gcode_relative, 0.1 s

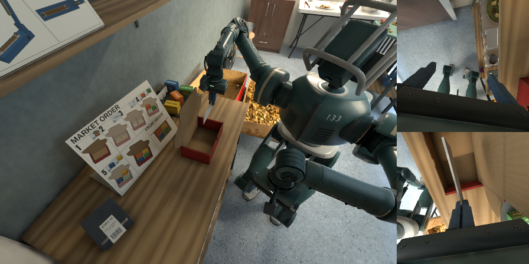R 263 -374 195, -1 -5 -100, 40 -91 4, 2. L 478 54 167, 0 0 -100, 0 -100 0, 110. Base. Camera 793 79 752, -47 -48 -74, -71 70 -1

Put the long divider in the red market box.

T1 G91 G1 X18.2 Y5.8 Z-14.5 A0.3 B0.0 C0.0 S3.5
